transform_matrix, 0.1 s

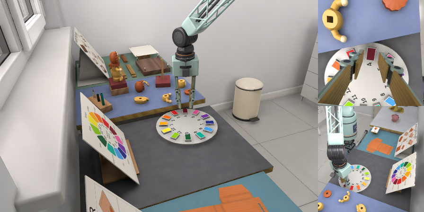R 441 -845 71, 0 0 -100, -94 34 0, 41. Base. Camera 854 113 664, -24 -83 -50, -95 30 -6
matrix: -0.339 -0.941 -0.001 0.441 -0.941 0.339 -0.003 -0.845 0.003 0.000 -1.000 0.071; gripper: 0.041
base: 0.000 0.000 0.000

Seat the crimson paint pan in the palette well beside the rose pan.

matrix: -0.340 -0.941 -0.003 0.442 -0.941 0.340 0.001 -0.846 0.000 0.004 -1.000 0.080
